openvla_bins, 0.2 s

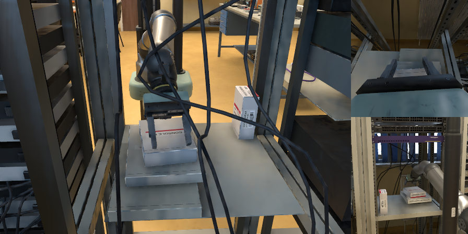R -9 57 662, 14 90 -41, -98 7 -17, 70. Base. Camera 468, 1 -90 -43

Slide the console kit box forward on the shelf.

129 135 130 128 128 128 163 128 128 128
